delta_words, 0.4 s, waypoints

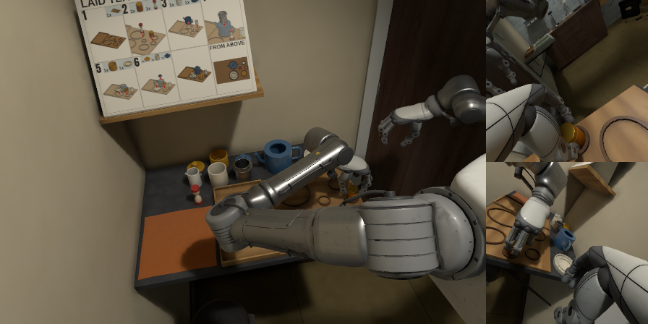R 416 737 854, -17 98 5, -95 -17 28, 40, tips 14 23 134, 25 79 135, 6 79 135, -11 79 131. L 261 814 727, 0 100 0, -99 0 -15, 31, tips 14 -26 134, 26 -72 135, 6 -74 135, -11 -47 60. Base. Camera 1744, -7 67 74, 99 11 0

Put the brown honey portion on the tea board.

R right 0 open 1t500499500i500500500m500499500r500501500 L right 0 tipaway 0 open 12t499505500i500491500m500494500r500502505 B500500500
